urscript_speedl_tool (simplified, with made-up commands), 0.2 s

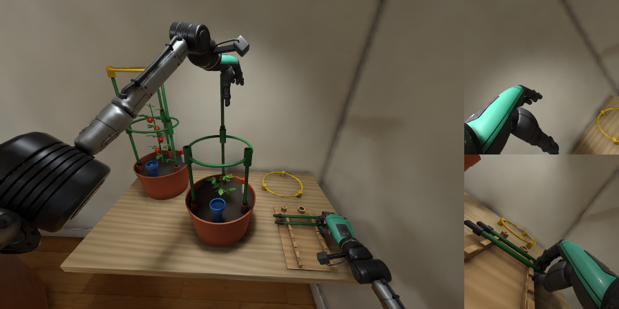R 349 544 428, 3 77 63, 4 -63 77, 8, tips 15 35 125, 24 57 127, 7 58 126, -10 40 66, -22 39 60. L 7 82 566, 20 88 42, -38 47 -80, 95, tips 15 9 124, 21 -101 126, 4 -102 125, -13 -103 122, -28 -101 104. Base. Head -4 19. Camera 574, 1 49 87, 100 -1 0

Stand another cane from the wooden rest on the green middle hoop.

right: speedl(in_tool([0.000, 0.002, -0.001, 0.00, 0.00, 0.00]), a=5)
right: rq_move(255)
right: set_thumb([0.002, 0.027, -0.008])
right: set_index([-0.005, -0.010, -0.006])
right: set_middle([0.000, 0.005, -0.002])
right: set_ring([0.000, 0.000, 0.000])
right: set_little([0.002, 0.000, -0.005])
left: speedl(in_tool([-0.002, 0.000, -0.003, 0.00, 0.00, 0.00]), a=5)
left: rq_move(3)
left: set_thumb([0.000, 0.000, 0.000])
left: set_index([0.000, 0.000, 0.000])
left: set_middle([0.000, 0.000, 0.000])
left: set_ring([0.000, 0.000, 0.000])
left: set_little([0.000, 0.000, 0.000])
set_base([0.000, 0.000, 0.00])
set_head([0.00, 0.00])
